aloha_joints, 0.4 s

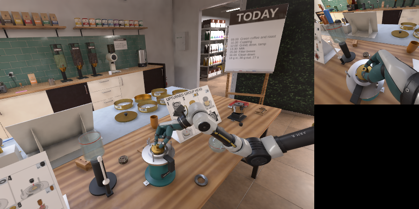R joints 55 24 85 11 -79 64, 699 -417 970, 56 35 -76, 55 -83 3, 4, tips 15 32 124, 16 59 125, 6 45 63, -10 43 56, -22 42 51. Torso joints 221. Base. Camera 773 120 1380, -14 -92 -37, -98 18 -7
[0.957, 0.426, 1.489, 0.199, -1.372, 1.119, 0.05, 0.015, 0.032, 0.124, 0.016, 0.059, 0.125, 0.006, 0.045, 0.063, -0.010, 0.043, 0.056, -0.022, 0.042, 0.051, 0.221, 0.000, 0.000, 0.000]

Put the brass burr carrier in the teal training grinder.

[0.948, 0.425, 1.481, 0.200, -1.356, 1.120, 0.00, 0.017, 0.046, 0.120, 0.018, 0.046, 0.121, 0.006, 0.045, 0.063, -0.010, 0.042, 0.056, -0.022, 0.042, 0.051, 0.221, 0.000, 0.000, 0.000]
